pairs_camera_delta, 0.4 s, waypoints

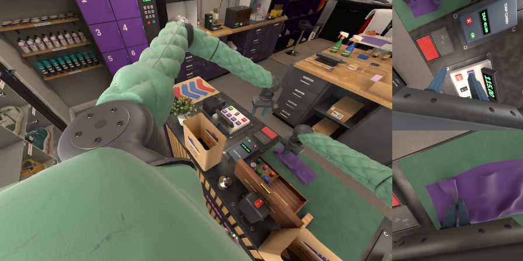R 556 147 901, 1 65 76, 49 66 -57, 7. L 384 -102 891, 0 64 77, -100 0 0, 51. Base. Head 55 50. Camera 1696, -1 -64 -77

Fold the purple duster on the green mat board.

R: position x=-3 y=-3 z=+5 rotation rx=-0.1 ry=+0.0 rz=+0.0 grip=+11 | L: position x=+0 y=+0 z=+0 | base forward=+0 left=+0 turn_left=+0.0
